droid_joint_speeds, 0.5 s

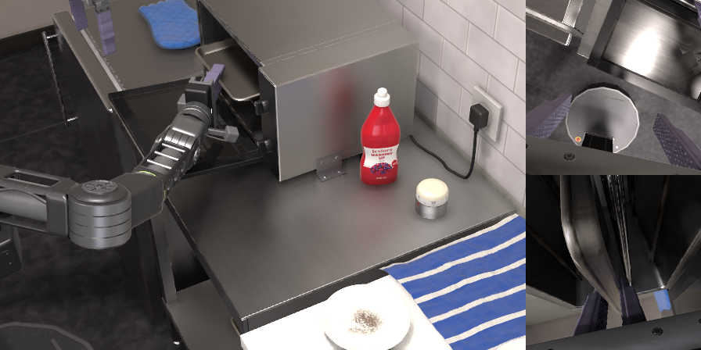R joints 64 67 61 111 103 21 -104, 667 -105 1001, 77 64 -1, -2 0 -100, 16. L joints -59 26 -35 87 -4 81 27, 463 18 1123, 0 0 -100, 0 -100 0, 110. Torso joints 563. Camera -117 -1441 2030, 42 64 -65, 81 -59 -5

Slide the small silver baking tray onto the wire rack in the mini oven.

[-0.03, 0.05, -0.03, -0.08, -0.12, 0.00, 0.10, 1.00, 0.00, 0.00, 0.00, 0.00, 0.00, 0.00, 0.00, 0.00, 0.000]
